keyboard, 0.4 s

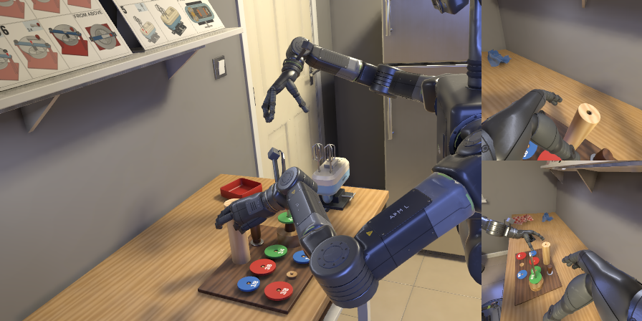R 96 396 1426, 17 87 -47, -94 0 -35, 96, tips 15 -12 123, 21 106 124, 4 106 125, -13 107 122, -28 104 102. L -72 576 1123, -22 68 70, 96 0 29, 96, tips 15 12 123, 23 -105 124, 6 -106 125, -10 -40 66, -22 -39 59. Base. Camera 751, -4 35 94, 99 12 0

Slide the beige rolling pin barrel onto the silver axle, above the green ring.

L> a14 f14 w41 x22 thumb 1 -10 0 index 0 13 1 middle 0 16 0
